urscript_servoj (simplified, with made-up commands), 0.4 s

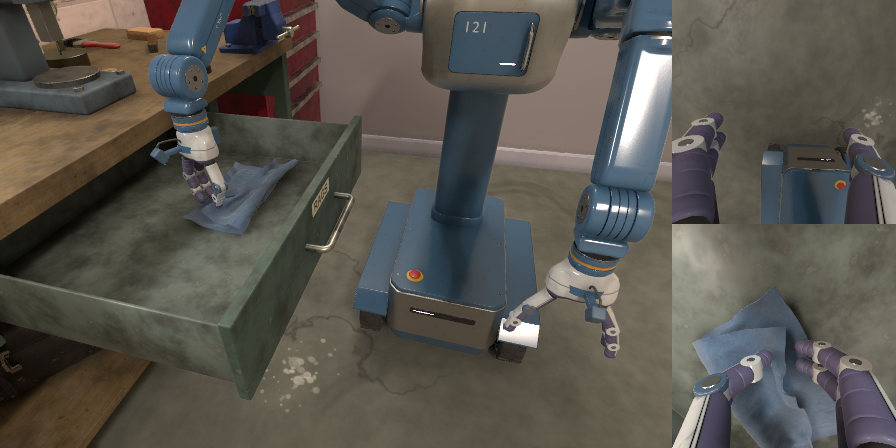R joints 135 44 83 143 49 -72, 530 -487 659, 1 3 -100, -43 -90 -3, 24, tips 0 -21 146, 12 20 146, -12 20 146. L joints 113 -7 83 6 -26 92, 589 176 539, 5 -1 -100, 1 -100 1, 126, tips 0 75 145, 12 -74 147, -12 -74 147. Torso joints 484. Camera 1103 -30 1085, -76 -26 -59, -30 95 -3
right: servoj([2.3531, 0.7607, 1.4514, 2.4999, 0.8481, -1.2597])
right: rq_move(206)
right: set_thumb([0.000, -0.021, 0.146])
right: set_index([0.012, 0.020, 0.146])
right: set_middle([-0.012, 0.020, 0.146])
left: servoj([1.9702, -0.1213, 1.4399, 0.1025, -0.4603, 1.6021])
left: rq_move(0)
left: set_thumb([0.000, 0.075, 0.145])
left: set_index([0.012, -0.074, 0.147])
left: set_middle([-0.012, -0.074, 0.147])
set_torso([0.484])

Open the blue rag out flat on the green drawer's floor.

right: servoj([2.3100, 0.7546, 1.4428, 2.5170, 0.8114, -1.2753])
right: set_middle([-0.012, 0.021, 0.146])
left: servoj([1.9689, -0.1220, 1.4373, 0.1008, -0.4623, 1.6044])
